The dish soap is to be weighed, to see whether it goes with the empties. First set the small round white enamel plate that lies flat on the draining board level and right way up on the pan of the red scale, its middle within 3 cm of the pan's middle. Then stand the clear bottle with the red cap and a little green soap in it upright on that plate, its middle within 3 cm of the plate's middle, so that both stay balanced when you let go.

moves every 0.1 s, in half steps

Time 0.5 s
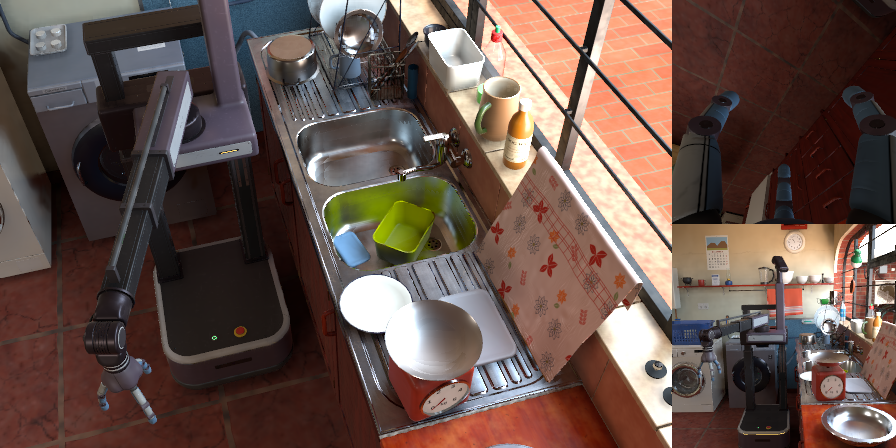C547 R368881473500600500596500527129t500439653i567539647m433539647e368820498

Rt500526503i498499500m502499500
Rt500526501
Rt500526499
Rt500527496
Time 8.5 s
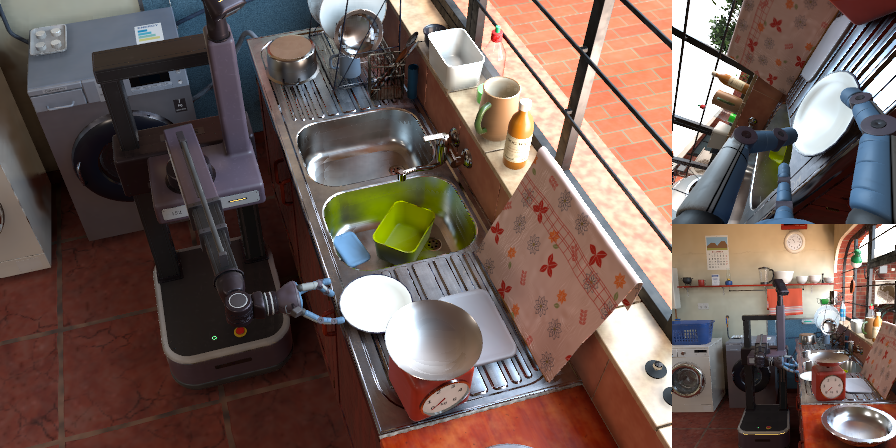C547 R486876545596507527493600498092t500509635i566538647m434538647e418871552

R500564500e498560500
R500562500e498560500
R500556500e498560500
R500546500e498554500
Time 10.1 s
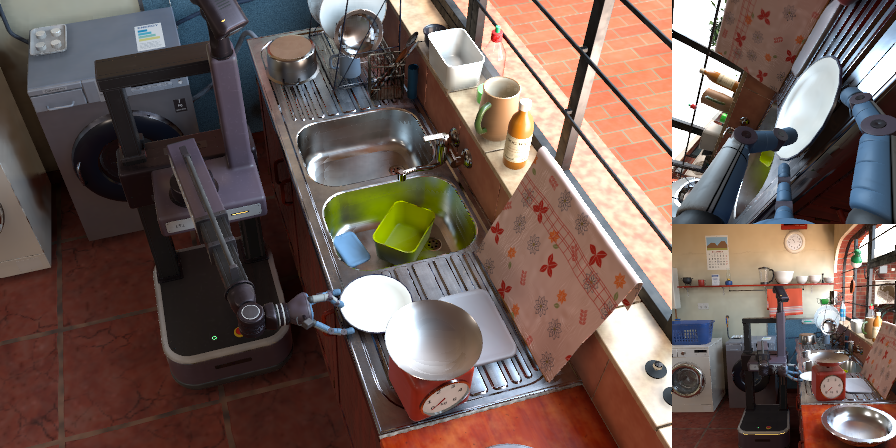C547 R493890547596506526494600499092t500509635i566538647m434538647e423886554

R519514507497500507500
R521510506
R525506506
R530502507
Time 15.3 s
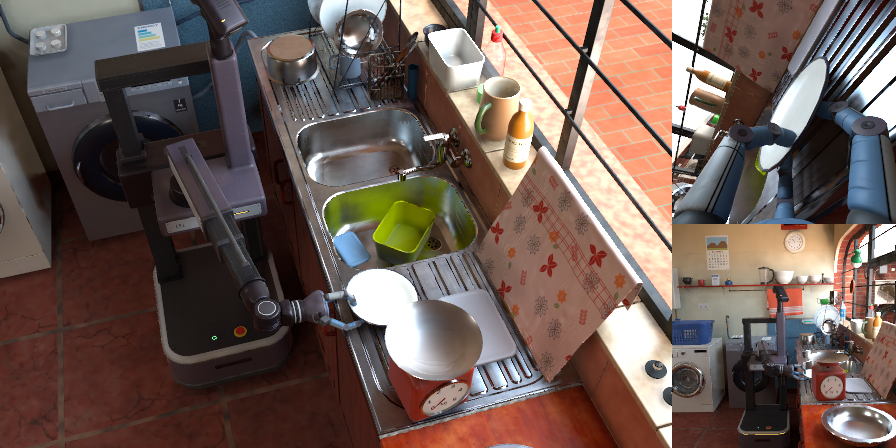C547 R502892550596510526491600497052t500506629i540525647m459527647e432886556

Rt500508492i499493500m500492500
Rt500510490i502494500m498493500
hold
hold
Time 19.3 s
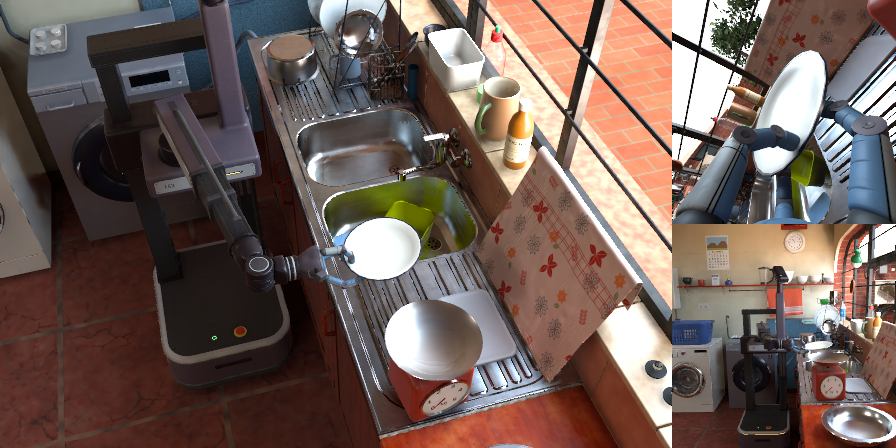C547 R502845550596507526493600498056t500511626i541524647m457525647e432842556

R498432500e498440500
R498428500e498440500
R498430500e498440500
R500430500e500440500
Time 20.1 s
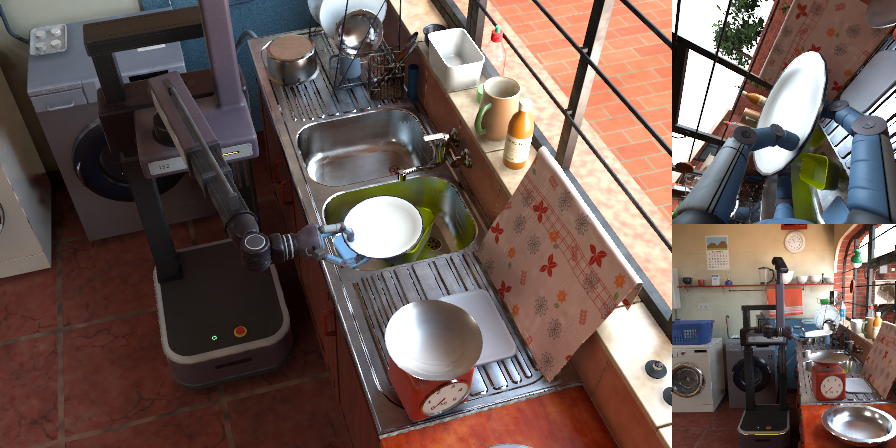C547 R502825550596507526493600498056t500510626i541524647m457525647e432822556

R500432500e500440500
R500432500e500440502
R500434500e500440502
R500440500e500440502
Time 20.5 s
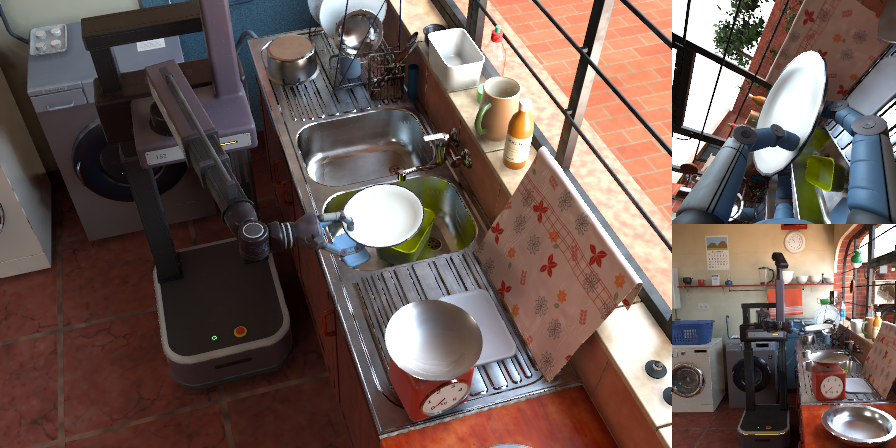C547 R502815550596508526493600498056t500511626i541524647m457525647e432812556

R500448500e500444502
R498460500e500458502
R498474500e500474502
hold
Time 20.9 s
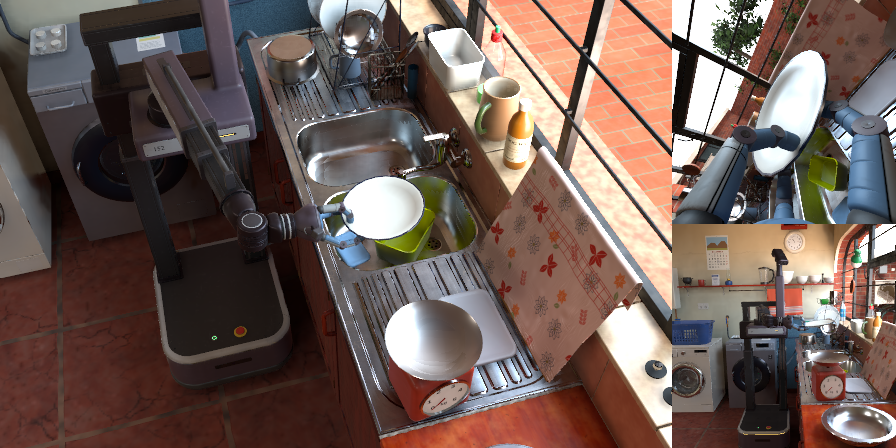C547 R502809550596509526491600498056t500511626i541524647m457525647e432804556

hold
hold
R509504484500502502500
R519510466499506504500
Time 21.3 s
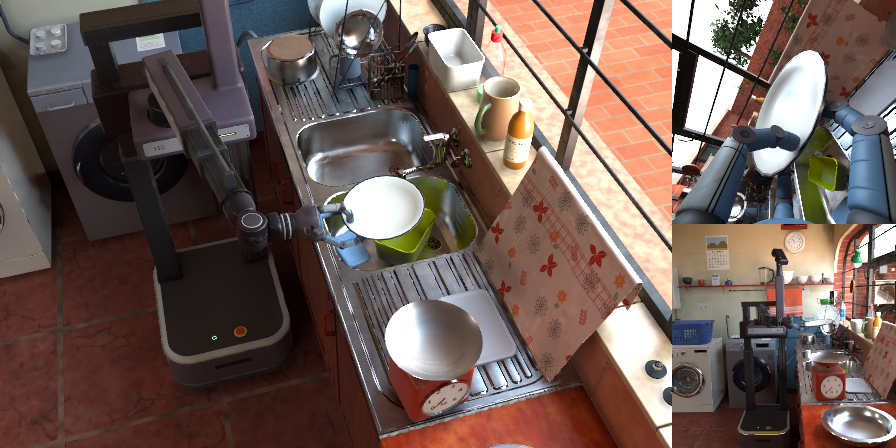C547 R502810549596510526491600498056t500511626i541524647m457525647e432804556

R531518444499510508500
R540522426498512511500
R545528411498516513500
R550530400496516515500
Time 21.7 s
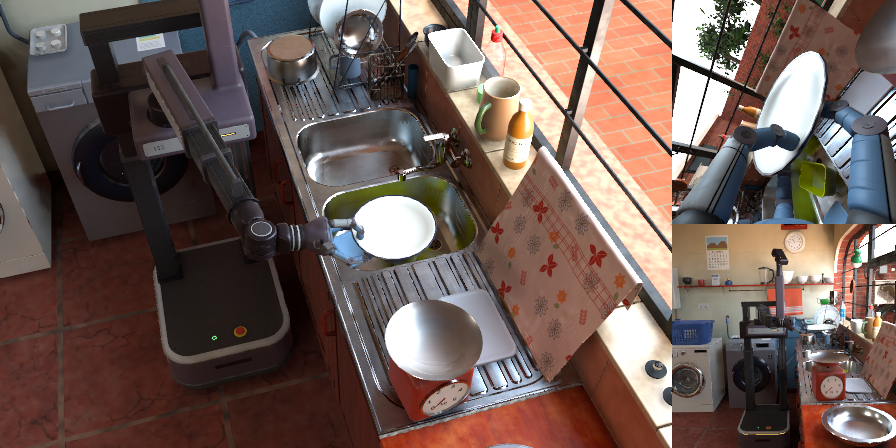C547 R509814537597516519484599497056t500510626i541524647m457525647e437804549

R551534394497518517500
R552534390497518517500
R550534390497520517500
R548534388497520517500
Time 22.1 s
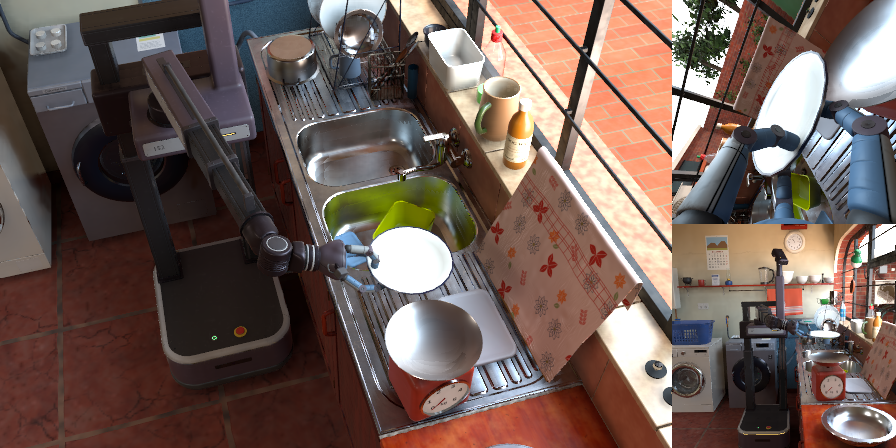C547 R517820519596526509474597498056t500511626i541524647m457525647e445804537

R546534389495520517500
R546534389495518517500
R542532393495518517500
R538528402496516515500
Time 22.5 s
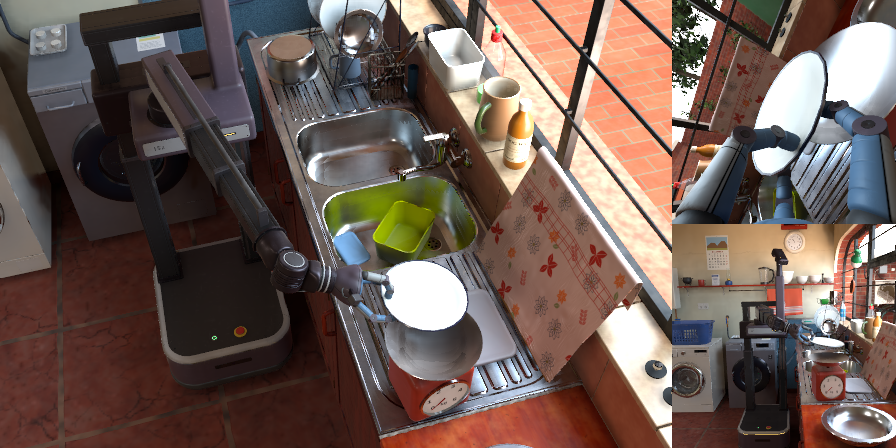C547 R524826501594535499465594498056t500511626i541524647m457525647e454804525

R528524418498514513500
R521518435497512509500
R515512455499510506500
R509506470
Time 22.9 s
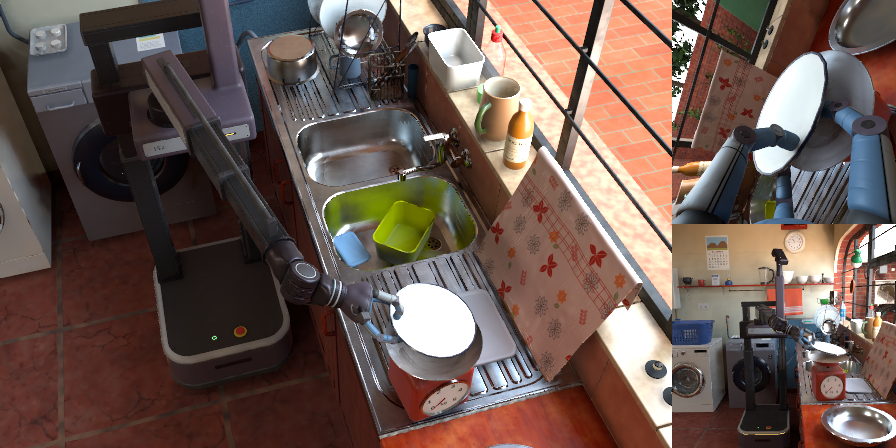C547 R528829491591541493459591500056t500510626i541524647m457525647e459804518

R505502483
hold
hold
hold
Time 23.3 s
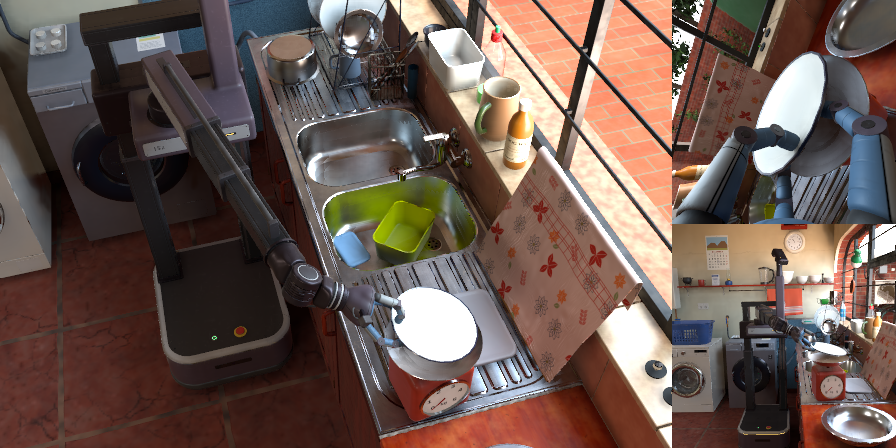C547 R528829489591541492459591500056t500511626i541524647m457525647e460804516

hold
R498504500
R498514500e500516502
R498528500e500530502
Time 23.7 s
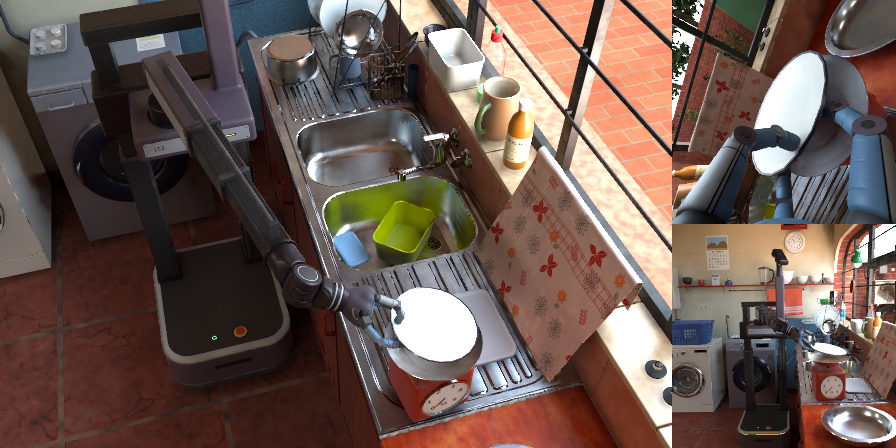C547 R528830489591541492459591500056t500511626i541524647m457525647e460805516

R500534500498500500500e500534502
R500526500e500526502
hold
hold
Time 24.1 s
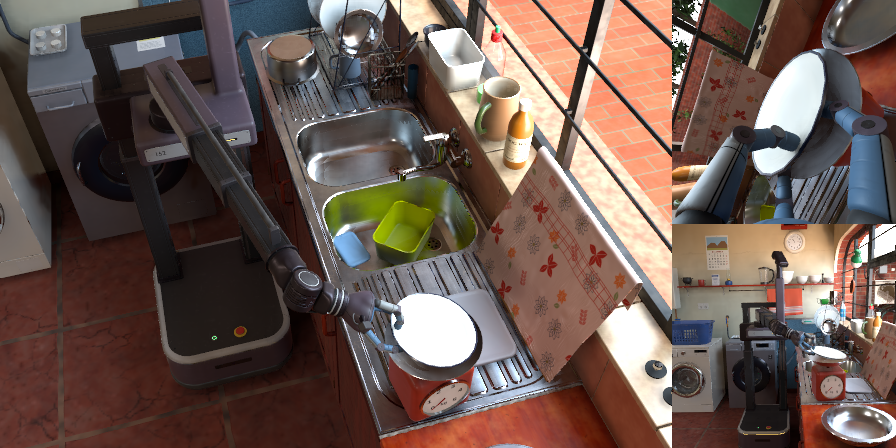C547 R528835489591541492458591500056t500511625i541524647m457525647e460809516

hold
Rt500503496i503502500m495503500
Rt500501500i513508500m489506500
Rt500501500i516508499m485508499
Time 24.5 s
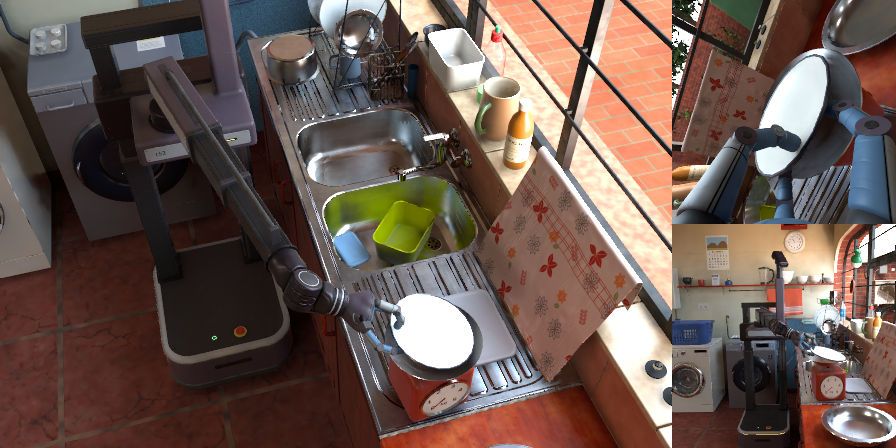C547 R528834489591541492458591500068t500512625i548530647m450530647e460809516

Ri518507498m482507497
Ri518506496m482507496
Ri518506495m482506495
Ri514505496
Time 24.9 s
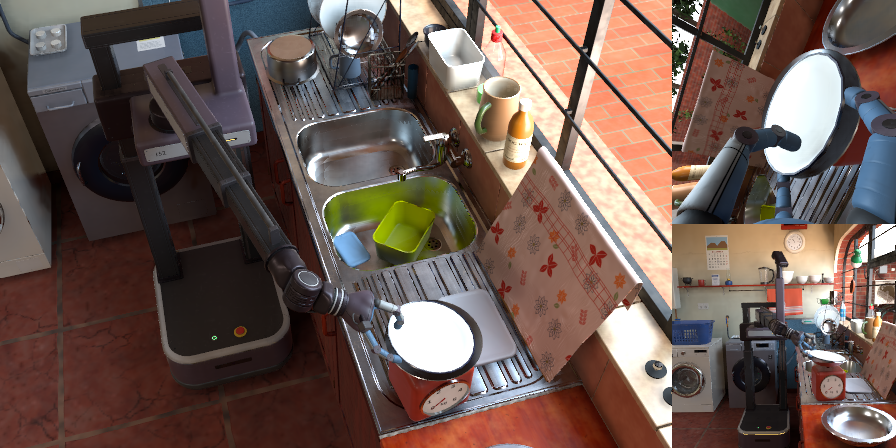C547 R528834489591541492459591500099t500512626i570539643m429539643e460809516

Ri505502499m496501500
R500502500i495498505m506499505
Ri495500504m506500505
R500502500i498501503m508501505
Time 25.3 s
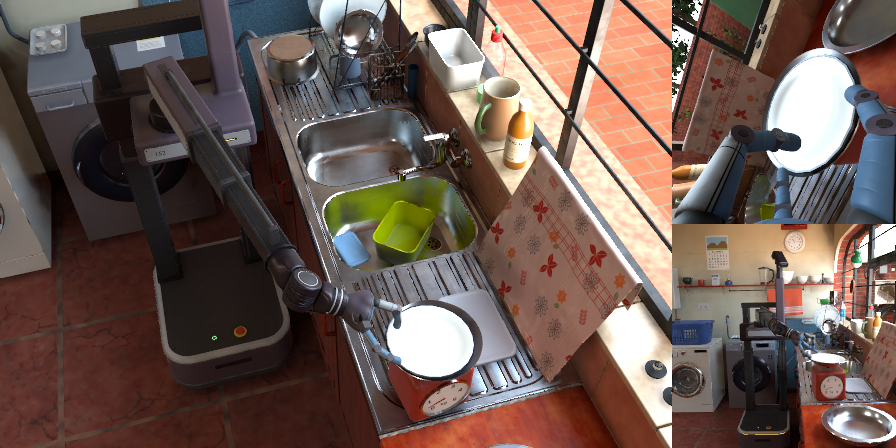C547 R528834489591541492458591500100t500512626i569540645m427540645e460809516

Ri504503499m509502504
Ri505504498m508505503
Ri506504498m505508501
R497500496i505503498m500511498
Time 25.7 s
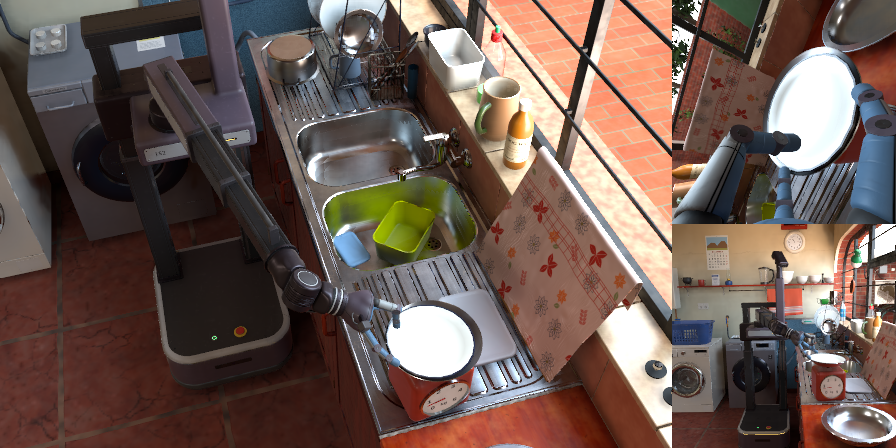C547 R528834490591542493458591500105t500512626i574543644m428542646e460809516

R487498498i504502499m494513494
R472496501497500496500m488514490
R458492503497500494500m488511491
R446490505m492499496
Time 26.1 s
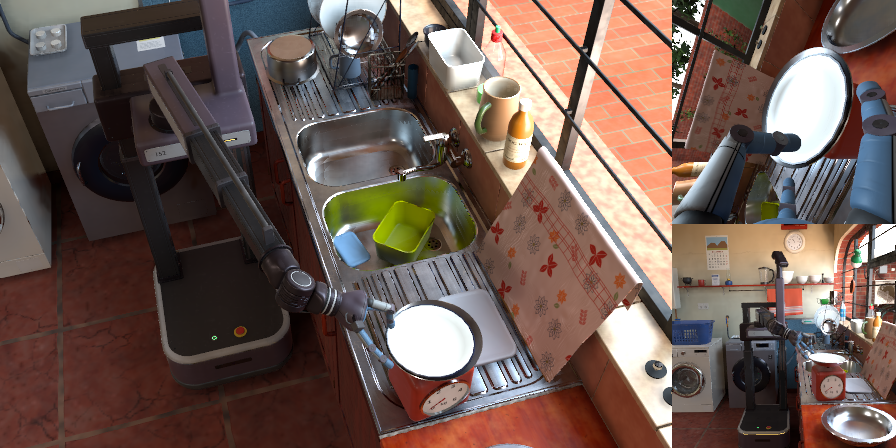C547 R523834490591540492460592500120t500512626i579546643m416556637e457809517

R438488507499500494500m500492502
R438488507499500494500i500500499m501493503
R444490504499500494500m504494504
R458492503m504496503
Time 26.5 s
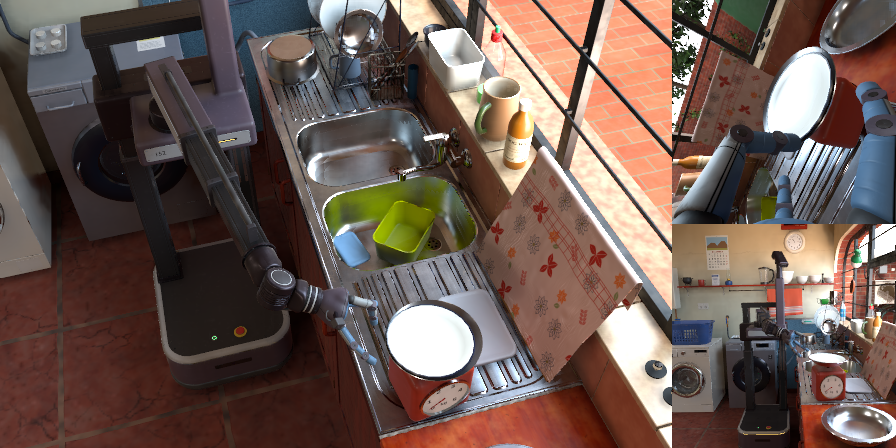C547 R514832491592537492462593499115t500512626i578545642m418548641e447809518

Ri501500500
hold
hold
hold
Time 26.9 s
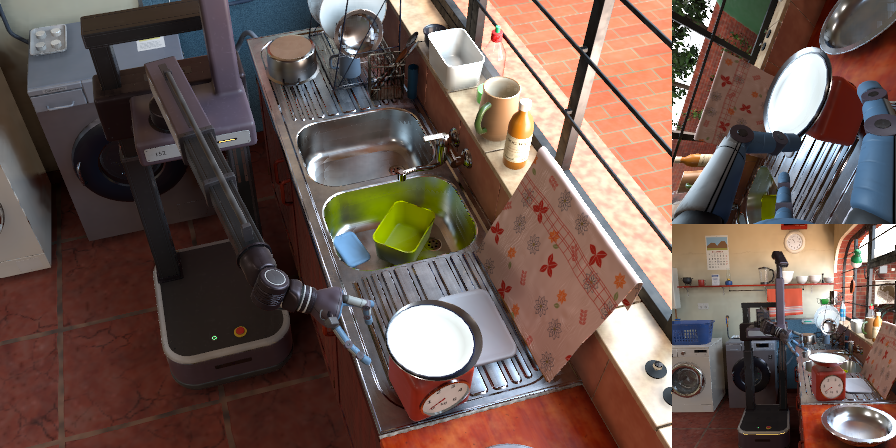C547 R512832491593537492463593499113t500512626i579546642m421546643e445809519

hold
hold
R479500518498500498500t500468517i471483505m529483505
R458498538496502499500t500432521i476486505m524486505
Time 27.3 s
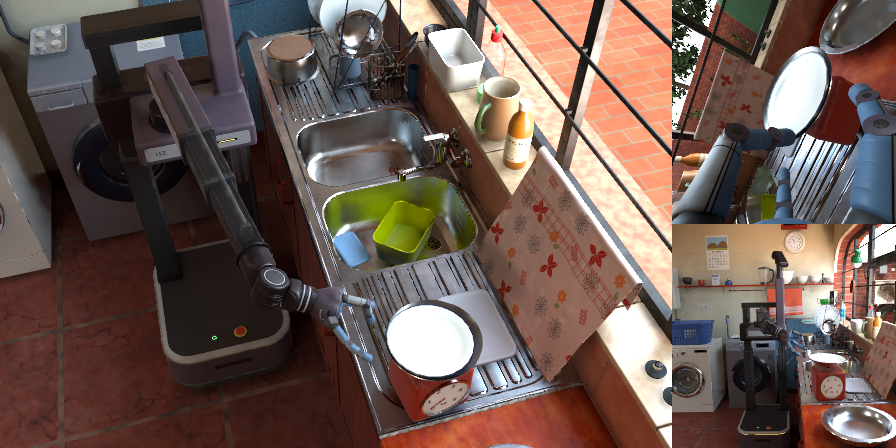C547 R511832492593536492463593499087t500495637i565537647m436537647e444809519

R428496565492504499500t500434517i484491502m516491502
R413494584488504500500t500453505i503502499m497502499
R410494603484504501500t500471499i509506499m491505499
R420496613480502499500
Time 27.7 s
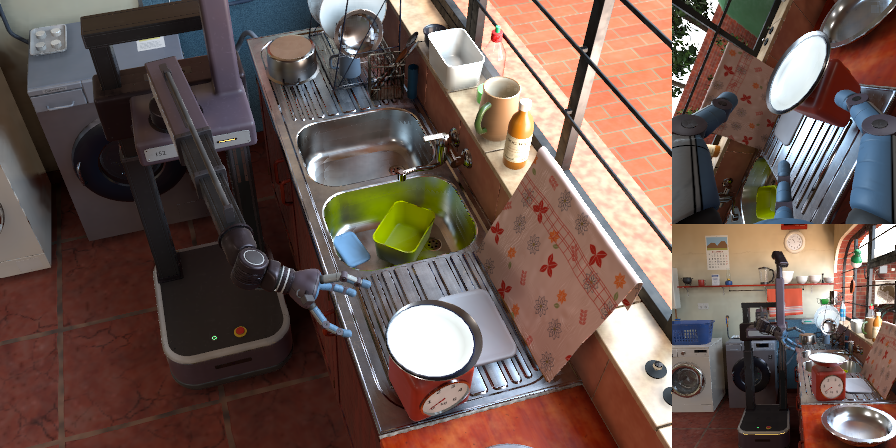C547 R498831505593536487463593493126t500431648i563536647m438536647e433809533

R447496625476502500500t500490499
R475494634472500501500m498501500
R506494641468498503500i501500500
R526494640464498504500
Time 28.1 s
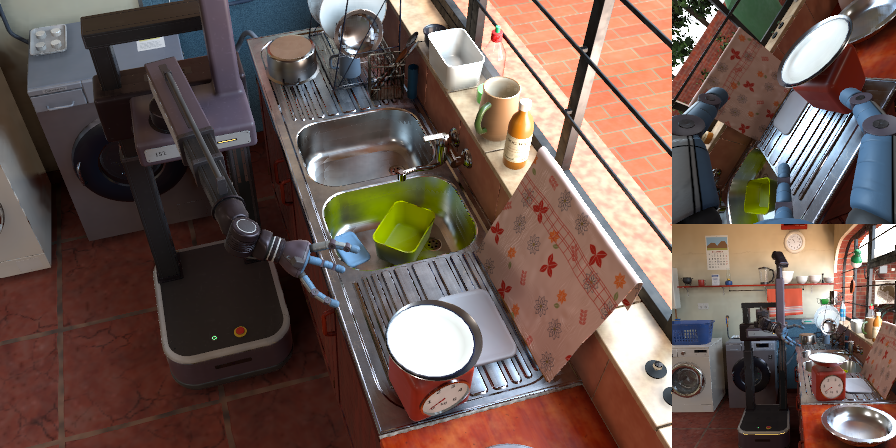C547 R494830526592533481463590479135t500424647i565538647m435538647e426809557

R542494637465498506500
R551492633465498506500
R559492632465496506500
R565490629465496506500
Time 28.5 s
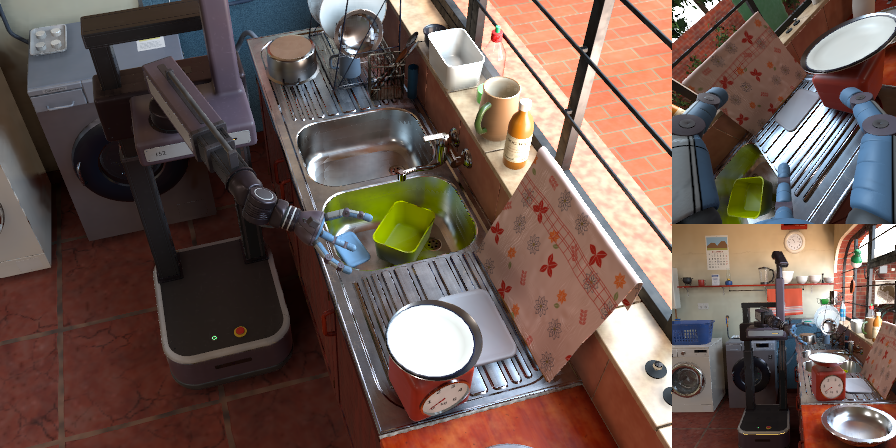C547 R502829547592532476460583461135t500424647i566538647m435538647e431809580

R569492628464494504500
R570490626466494504500
R570490626466494504500
R570488626468494503500
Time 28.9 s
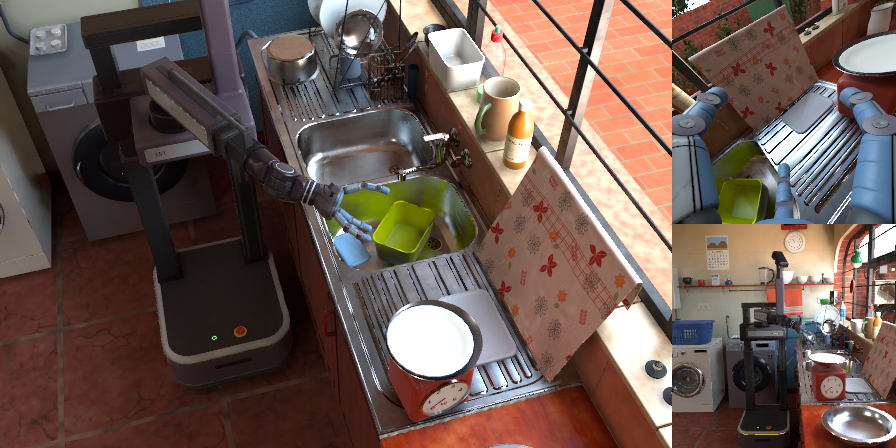C547 R512828564592530473460574447135t500424647i566538647m435538647e439809600

R569486626470492503500
R569486626470490501500
R566484625472488501500
R567486627472488501500
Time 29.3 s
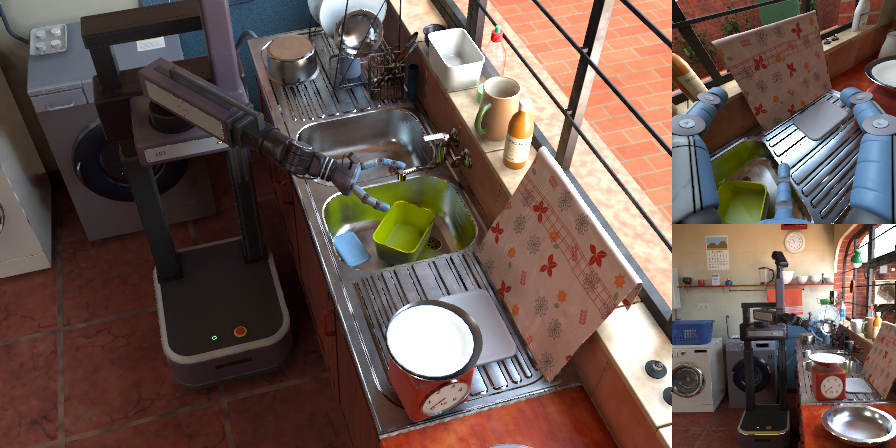C547 R523826584592526472462563433135t500424647i566538647m435538647e447809617

R567486627474488500500
R567486627474486500500
R567486627476486500500
R565486627476484500500
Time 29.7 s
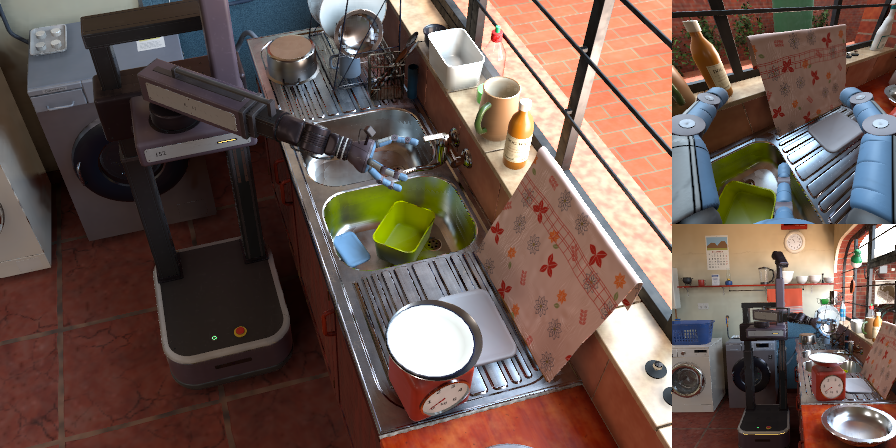C547 R535823607594523475467551421135t500424647i566538647m435538647e454809632

R563488629476484500500
R561488630478482500500
R561488630478482500500
R561488630478482500500
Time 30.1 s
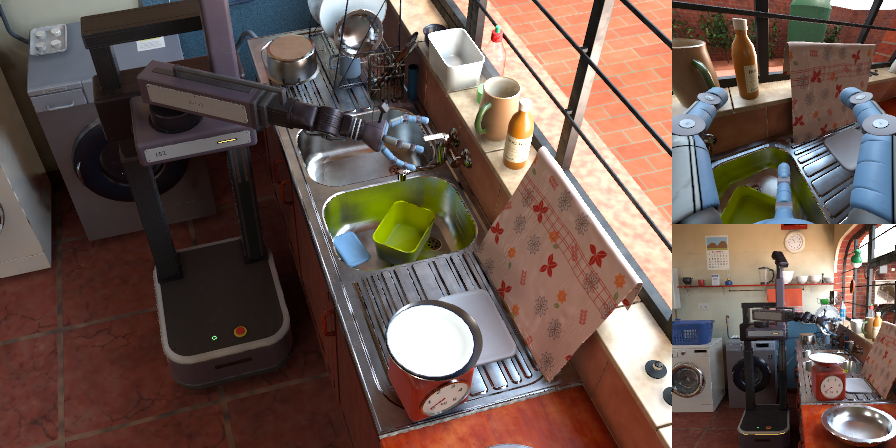C547 R545821628596520481475540412135t500424647i566538647m435538647e461809646

R559490630478480500500
R559492630480480499500
R557492630480480499500
R555492632480480499500
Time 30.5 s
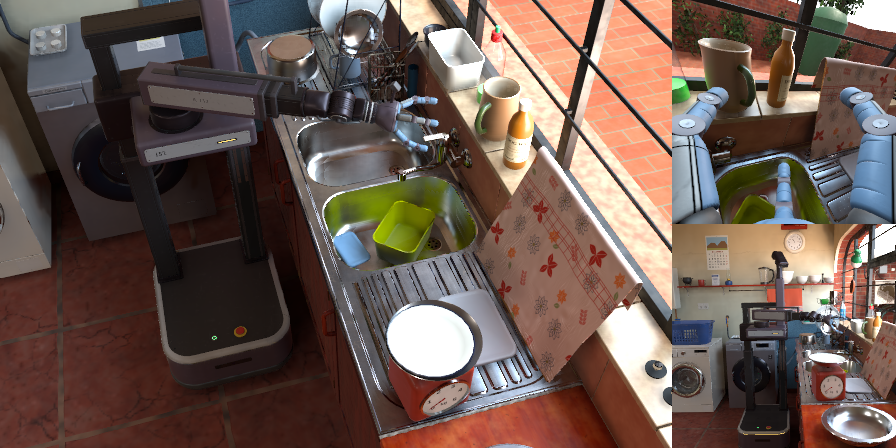C547 R553820646598518488483531406135t500424647i566538647m435538647e469809659

R556494634480480499500
R554494635480480499500
R553496633480480499500
R551496633480478499500
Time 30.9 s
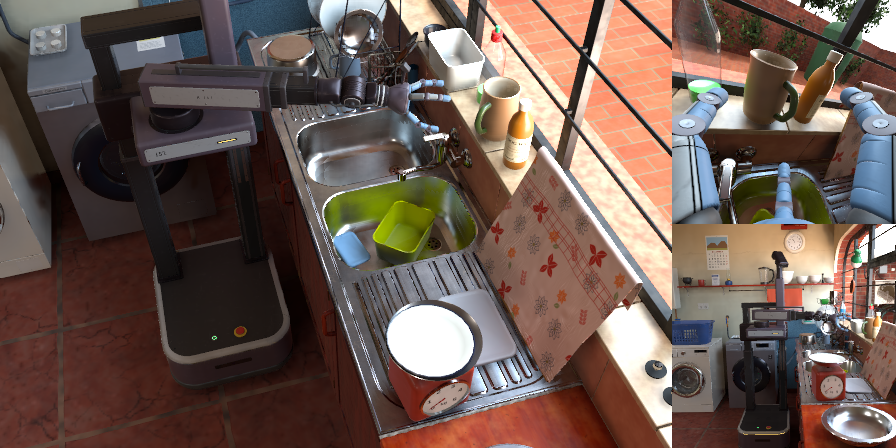C547 R562819667599516497493520402135t500424647i566538647m435538647e476809672

R552498635480478499500
R549498634480478499500
R546500628482480499500
R542500616484482499500
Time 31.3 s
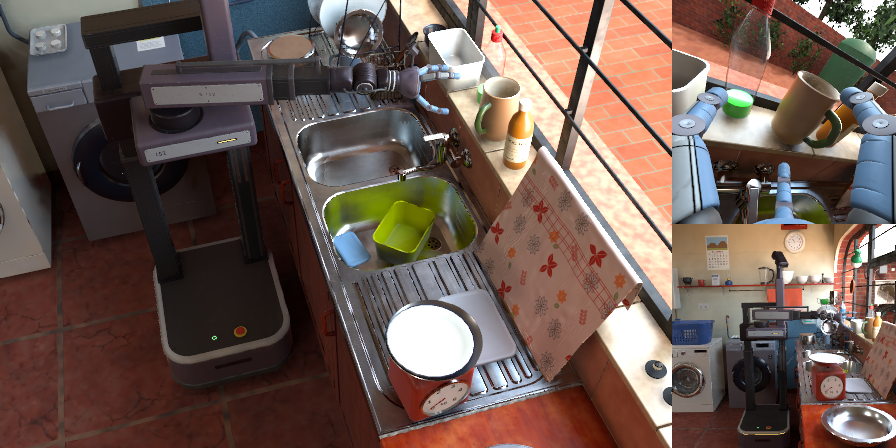C547 R571819691598516507506507400135t500424647i566538647m435538647e485809684

R535500599486486500500
R528500578488488500500
R520500555
R512500536494494501500
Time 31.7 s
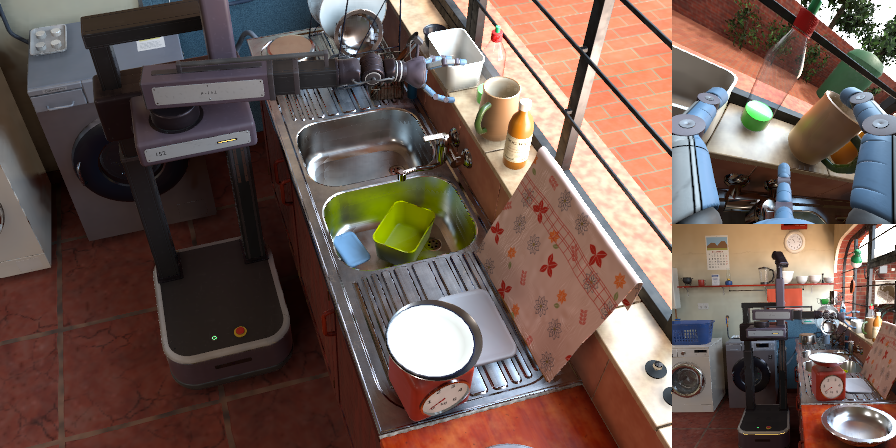C547 R576819703598516512512501401135t500424647i566538647m435538647e490809693

R506500521
R502500510
hold
hold
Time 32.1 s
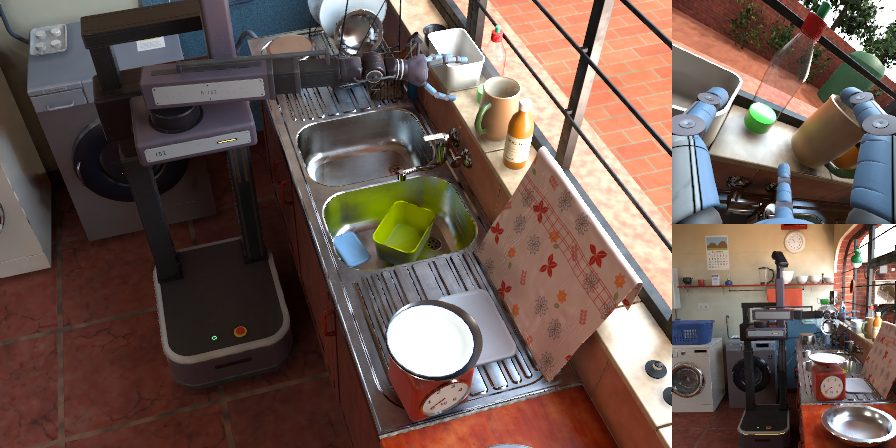C547 R576820705598517513513500401135t500424647i566538647m435538647e491809694

hold
R500504500
R500514500e500514500
R500528500e500528500
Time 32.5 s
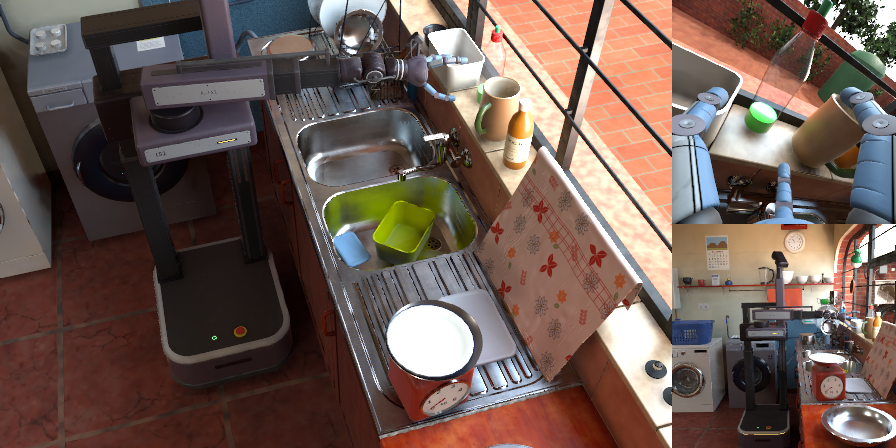C547 R576821705598517513513500401135t500424647i566538647m435538647e491810694

R500534500e500536498
R500526500e500528498
Re500516498
hold
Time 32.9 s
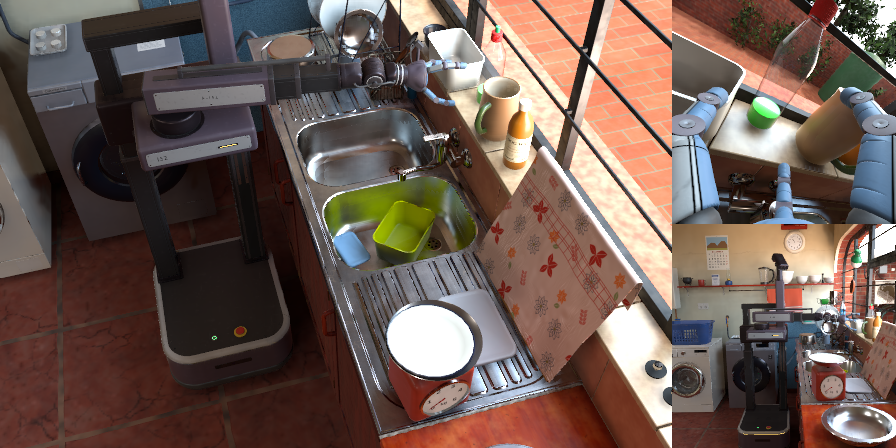C547 R576825705598517513513500401135t500424647i566538647m435538647e491814694

hold
R514500502
R533500504
R554500509
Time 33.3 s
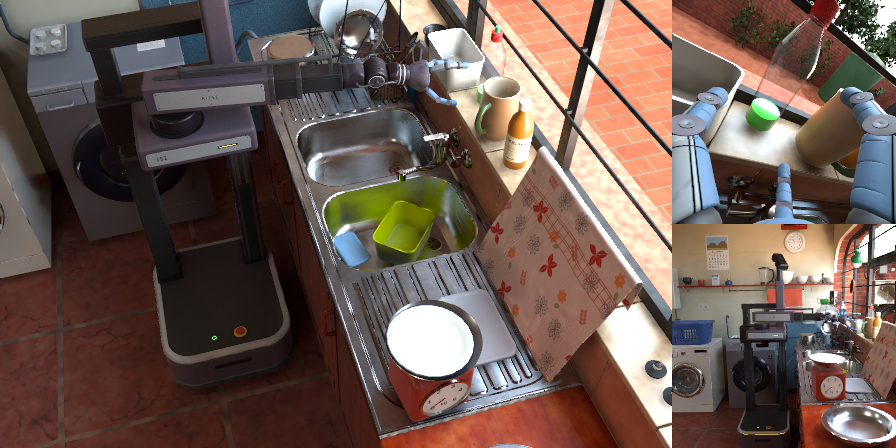C547 R579825705598517513513500401135t500424647i566538647m435538647e493814695

R569502512
R582500514
R590500515500498500500
R592500515
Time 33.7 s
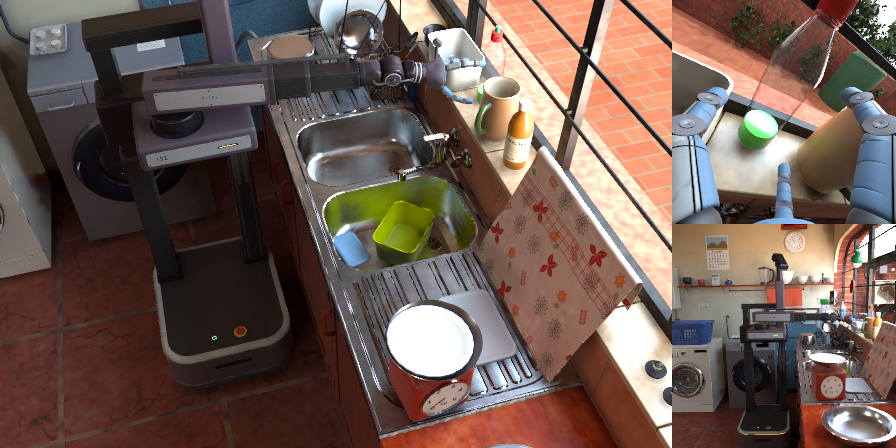C547 R592825708598517513513500401135t500424647i566538647m435538647e505814697

R588500513
R573500512
R556500509
R540500507
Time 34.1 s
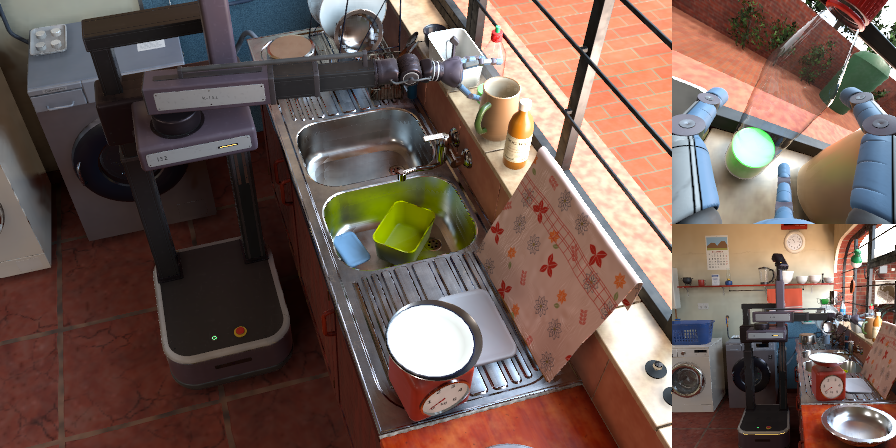C547 R602825709598517514514500401135t500424647i566538647m435538647e517814698

R525500504
R514500502
hold
hold
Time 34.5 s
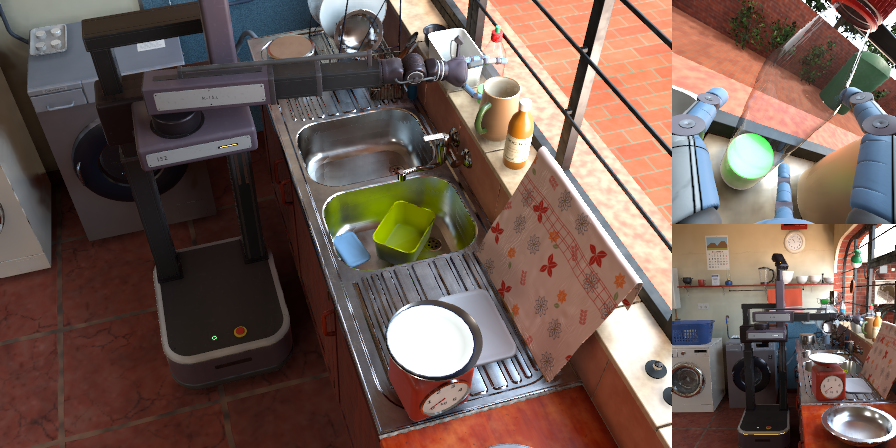C547 R606825710598517514514500401135t500424647i566538647m435538647e521814699

hold
hold
hold
hold
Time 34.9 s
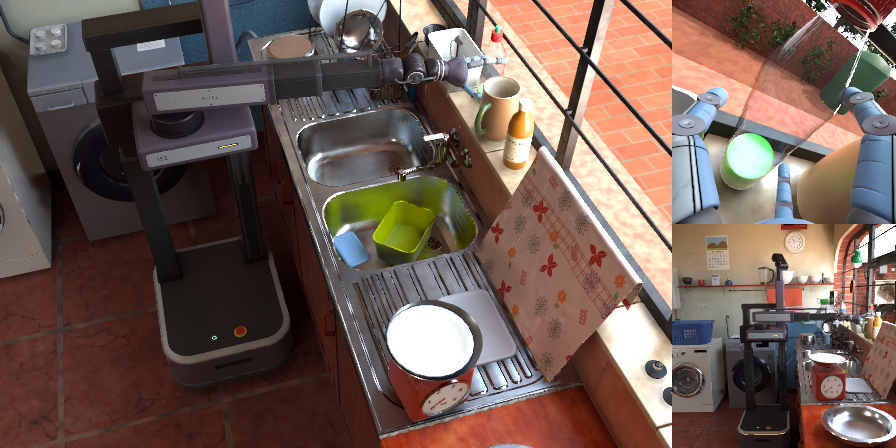C547 R606825710598517514514500401135t500424647i566538647m435538647e521814699

hold
R500502500
hold
hold
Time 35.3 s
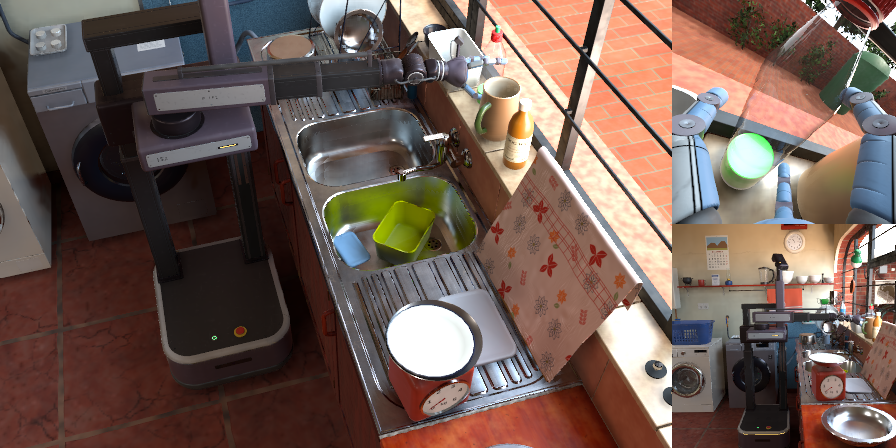C547 R606825710598517514514500401135t500424647i566538647m435538647e521814699

hold
hold
Rt500506500i495497500m505497500
Rt500512500i490494500m509495500
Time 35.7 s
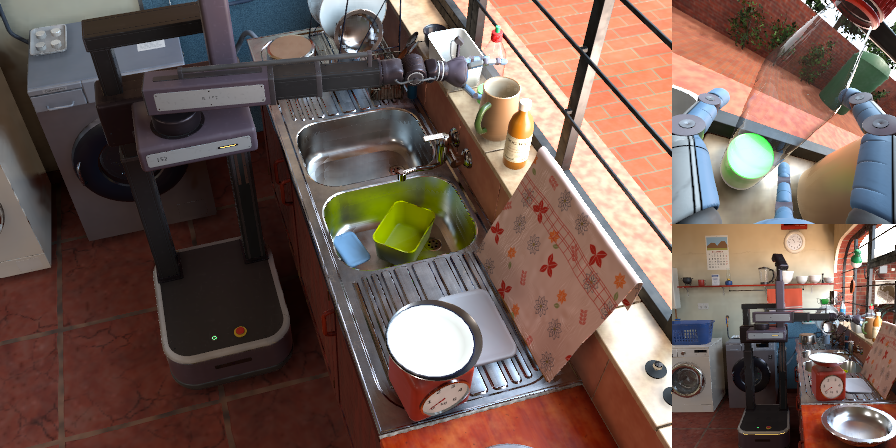C547 R606825710598517514514500401128t500428647i563536647m437536647e521815699

Rt500511500i490494500m510494500
Rt500508500i490494500m510494500
Rt500505500i490494500m510494500
Rt500504500i490494500m510494500
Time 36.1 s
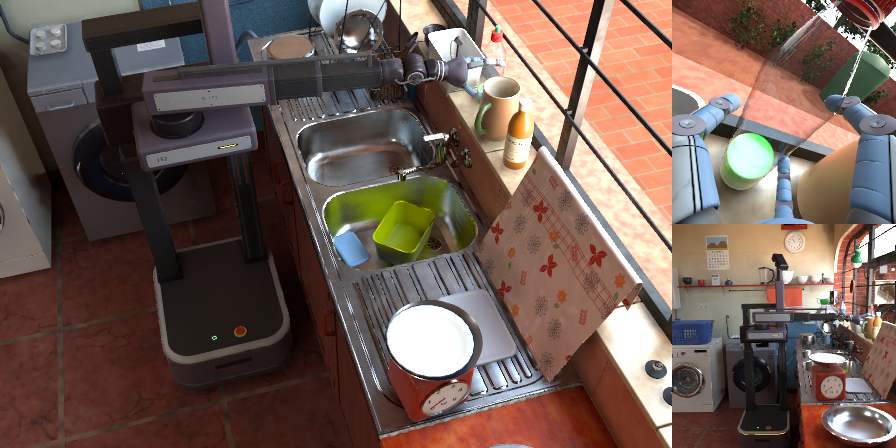C547 R606825710598517514514500401102t500439647i550529647m450529647e521815699

Rt500505500i490494500m510494500
Rt500507500i490494500m499501500
Rt500508500i490494500
Rt500499500i498499500m503498500
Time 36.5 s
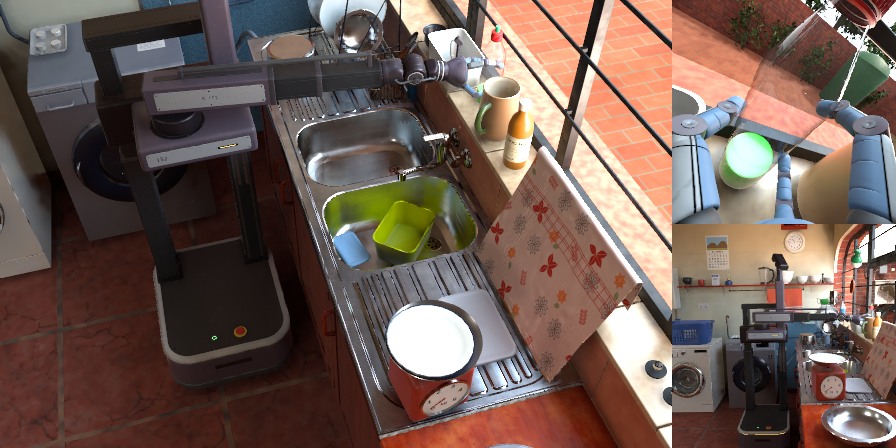C547 R606825710598517514514500401091t500443647i541525647m452528647e521815699

Rt500504500i493494499m512493499
Rt500510499i487490497m519489497
Rt500514499i485489496m516490497
Rt500520498i484487496m514489497
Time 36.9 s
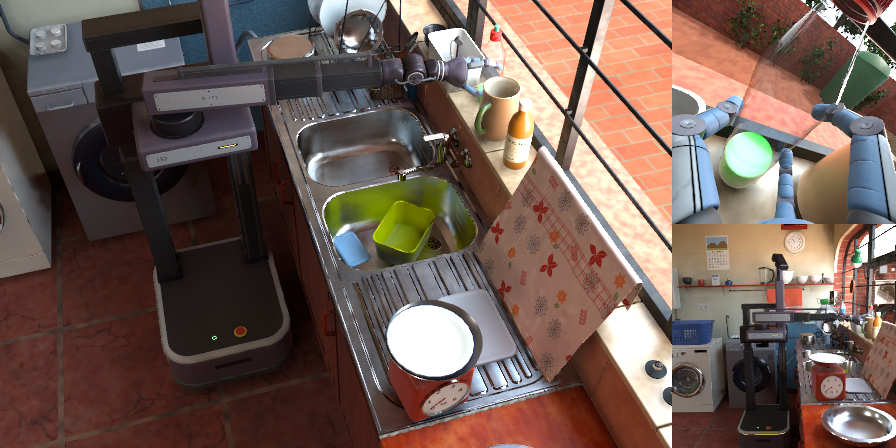C547 R606825710598517514514500401080t500442646i536523646m463524646e521815699

Rt500521498i487487497m510488498
Rt500518499i489487497
Ri490485497m508487498
hold
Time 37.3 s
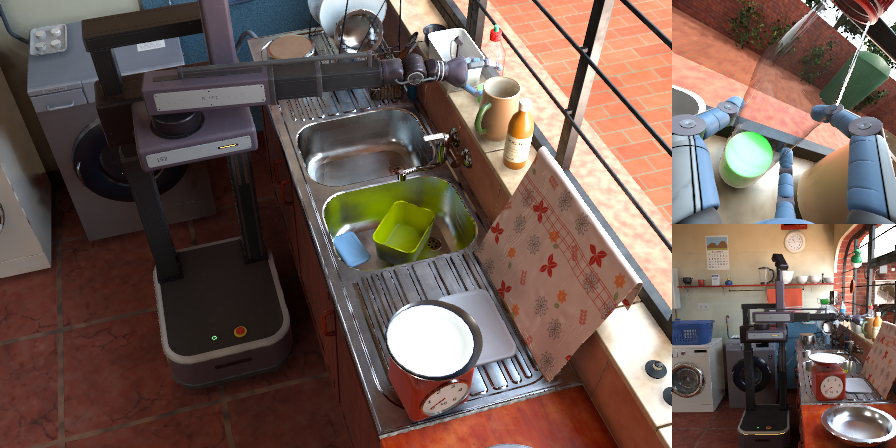C547 R606825710598517514514500401078t500443646i534523646m464524646e521815699

Ri491484497m508486498
hold
R498494500i492484497m506486498e500494500
R498482500e500480500
